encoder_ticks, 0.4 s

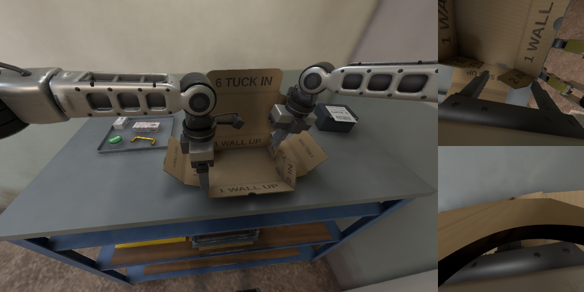R joints 107 51 -114 97 104 -67 40, 488 -227 74, 10 18 -98, 3 -98 -18, 0. L joints 97 16 -97 99 96 -84 -7, 395 5 76, 0 0 -100, -100 0 0, 90. Torso joints 367. Base. Camera 122 -8 406, 74 -7 -67, -10 -100 0
3271,2624,746,3146,3231,1284,2505,0,3147,2232,947,3179,3136,1089,1964,90,367,0,0,2048

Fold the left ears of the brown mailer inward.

3265,2621,744,3141,3230,1288,2503,5,3148,2208,961,3068,3147,1066,1878,90,367,0,0,2048
